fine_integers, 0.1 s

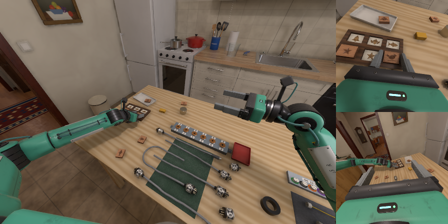R 524 -135 324, 44 89 -7, 89 -45 -8, 110. L 724 289 30, 79 -27 -55, -33 -94 -1, 52. Camera 139 12 572, 76 10 -65, 13 -99 0
52428,-13542,32429,-16250,-9193,-14386,11000,72383,28944,2980,25981,-4456,14080,5186

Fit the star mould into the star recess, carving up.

52422,-13562,32432,-16241,-9197,-14397,11000,72374,28941,3395,25998,-4463,14056,5886
